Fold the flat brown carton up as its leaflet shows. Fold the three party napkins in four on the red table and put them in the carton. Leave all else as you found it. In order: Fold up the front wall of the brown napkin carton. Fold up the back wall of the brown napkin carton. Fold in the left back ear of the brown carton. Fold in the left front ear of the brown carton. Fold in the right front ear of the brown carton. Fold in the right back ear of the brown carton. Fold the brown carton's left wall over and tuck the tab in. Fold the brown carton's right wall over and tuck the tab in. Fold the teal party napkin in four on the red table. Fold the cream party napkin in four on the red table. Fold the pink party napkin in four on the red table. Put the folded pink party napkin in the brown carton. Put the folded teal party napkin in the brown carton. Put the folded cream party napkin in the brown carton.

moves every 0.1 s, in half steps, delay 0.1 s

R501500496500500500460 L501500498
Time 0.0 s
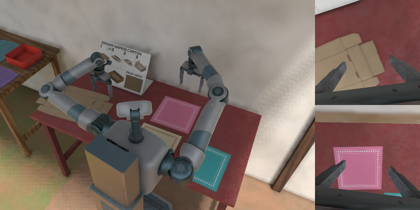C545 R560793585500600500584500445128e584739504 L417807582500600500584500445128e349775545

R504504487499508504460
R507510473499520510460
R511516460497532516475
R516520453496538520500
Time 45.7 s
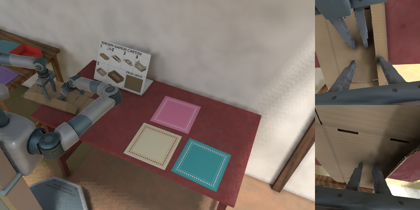C545 R335837600440577521467500406029e441770536 L321829598501600502465502406070e236750591

L480486458
L480492458
L480498458
L482502458
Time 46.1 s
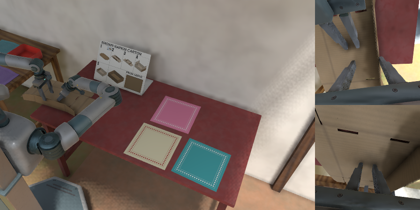C545 R335837600440577521467500406029e441770536 L318827591501600503465503406070e233749589

L483506461
L484508465
L486508472
L491506482
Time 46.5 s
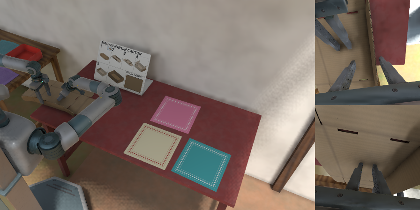C545 R335837600440577521467500406029e441770536 L316827586501600503465503406070e231749589

hold
hold
hold
L497480503498500499500e497482495
L495460509496502501510e499470491
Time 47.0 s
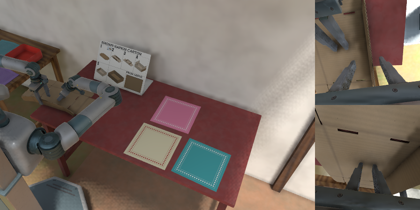C545 R335837600440577521466500406029e441770536 L316827584501600502465502406070e231748589

L496452524493502502500
L499460540491502503511
L508474566491500503500
L513482587491500503510
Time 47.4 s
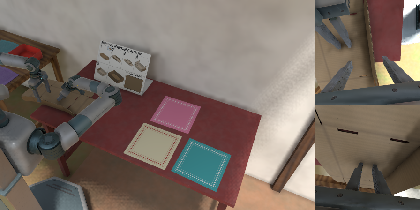C545 R335837600440577522466500406029e441770536 L315820588499600498464498407091e231745588

L518490605491500503500
L521496614488500504509e557508519
L521502614485500506500e571510521
L522506613483500507508e584510521
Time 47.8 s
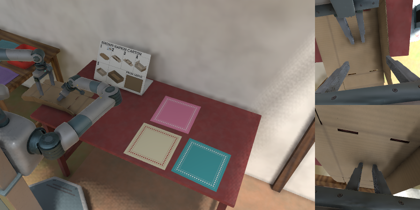C545 R335837600440577521466500406029e441770536 L319817605497600492464491407110e240747591

L522514613480500508500
L522522613478500510508
L521532602476500509500
L518542586476500509500
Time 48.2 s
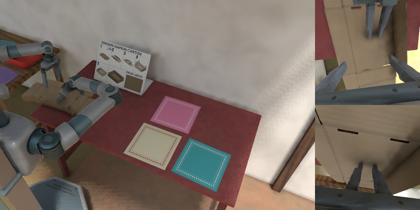C545 R335837600440577522466500406029e441770536 L322818621493598481465480409126e252750594

L511558556480500508500
L502576526487500506500e563546506
L496592501
L490598486
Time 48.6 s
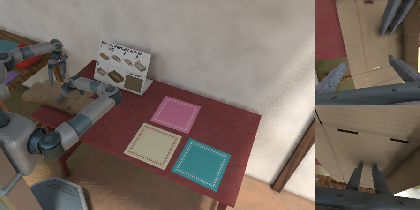C545 R335837600440577521466500406029e441770536 L325828632489594468467466412126e270761596

L488588479
L489568477
L491542482
hold
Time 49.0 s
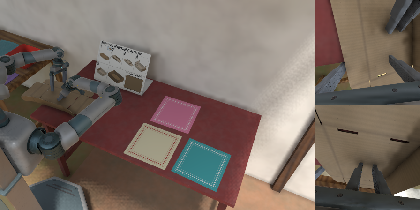C545 R335837600440577521466500406029e441770536 L324840629488594468467466412126e267766597

L497510497
hold
hold
L496502499
L496500499
